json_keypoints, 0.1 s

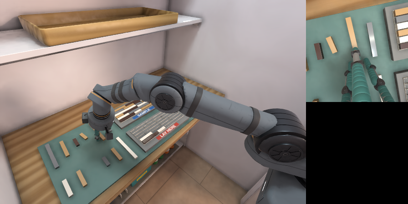R 764 282 30, 35 -1 -94, 46 -87 18, 38. Camera 256 472 612, 54 -58 -61, -71 -70 4
{"arm": {"points": [722.1, 283.2, 142.4, 750.8, 307.2, 24.7, 777.5, 256.7, 35.2]}}

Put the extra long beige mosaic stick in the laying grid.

{"arm": {"points": [719.6, 283.7, 141.5, 754.1, 296.9, 26.1, 769.3, 268.2, 32.1]}}
